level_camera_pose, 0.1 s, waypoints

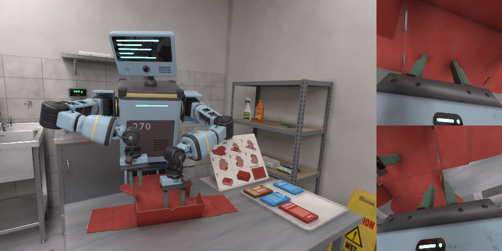R -210 396 866, 8 100 1, -96 8 -28, 25. L -45 465 829, 1 100 -4, -94 0 -34, 59. Base. Camera 480, 0 16 99, 100 -3 0
R447599467508600501404508472025 L489616457501600496406500466059 B500500500

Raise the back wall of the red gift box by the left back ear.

R445604470513592464404503472025 L489620458501600496406499466060
